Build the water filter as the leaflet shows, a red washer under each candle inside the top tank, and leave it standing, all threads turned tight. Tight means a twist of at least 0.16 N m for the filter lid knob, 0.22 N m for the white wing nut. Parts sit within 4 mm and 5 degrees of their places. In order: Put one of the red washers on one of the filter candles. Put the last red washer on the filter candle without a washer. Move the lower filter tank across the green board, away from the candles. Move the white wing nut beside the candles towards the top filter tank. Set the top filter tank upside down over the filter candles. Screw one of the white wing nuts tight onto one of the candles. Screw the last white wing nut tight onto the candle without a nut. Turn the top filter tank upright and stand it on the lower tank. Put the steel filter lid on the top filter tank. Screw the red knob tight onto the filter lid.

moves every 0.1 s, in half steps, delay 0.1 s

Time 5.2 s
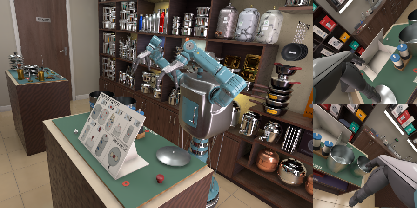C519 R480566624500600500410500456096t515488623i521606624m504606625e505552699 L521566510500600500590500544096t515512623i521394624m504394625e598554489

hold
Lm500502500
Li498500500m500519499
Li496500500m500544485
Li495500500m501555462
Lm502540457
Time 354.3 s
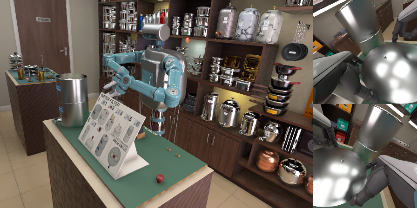C519 R426619592506597478403500474067t515489622i516599625m506544574e410561671 L436619554495598520596500527073t512512621i515392623m506456575e530586527

Lt507495501
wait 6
Lt506496502
Lt503495501
Lt507496501
Lt508496501
hold
Li503499499
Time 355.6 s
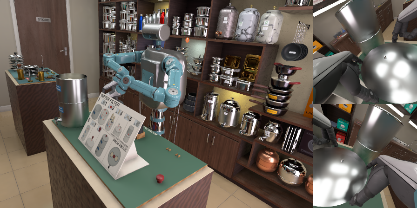C519 R426619592506597478403500474067t515489622i516599625m506544574e410561671 L436619554495598520596500527073t512512621i515392623m506456575e530586527

Lt507496502
hold
Lt508496501
Lt506495501
Lt507496501
Lt505495501
Lt507496502
Lt506495502
Lt503495501
Lt508496501i504499499
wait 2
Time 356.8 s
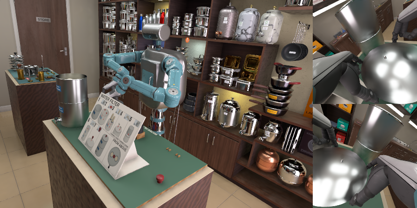C519 R426619592506597478403500474067t515489622i516599625m506544574e410561671 L436619554495598520596500527073t512512621i515392623m506456575e530586527

hold
Lt505495501i503499499
Lt507496502i503499499
Li503499499
Lt506496502i503499499
Lt503495501i503499499
Lt507495501i503499499
Lt503495501i503499499
Lt508496501i503499499
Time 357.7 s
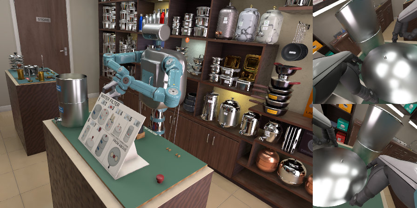C519 R426619592506597478403500474067t515489622i516599625m506544574e410561671 L436619554495598520596500527073t511512621i515392623m506456575e530586527

Li503499499
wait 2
Lt507496502
hold
Lt503495502
hold
Lt508495501
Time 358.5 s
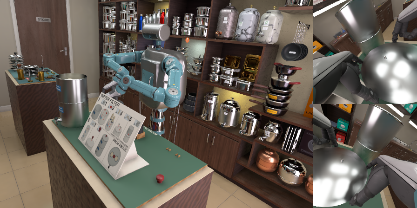C519 R426619592506597478403500474067t515489622i516599625m506544574e410561671 L436619554495598520596500527073t511512621i515392623m506456575e530586527

Li504498499
hold
Lt504495502
Lt507496502
hold
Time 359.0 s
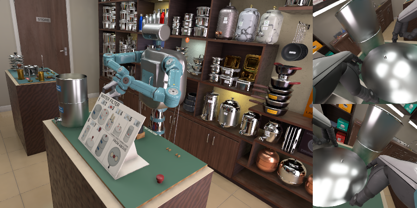C519 R426619592506597478403500474067t515489622i516599625m506544574e410561671 L436619554495598520596500527073t512512621i515392623m506456575e530586527

Li503499499
Li503499499
Lt505495501i503499499
Lt507495501
hold
Lt505496502i503499499
Lt508496502i503499499
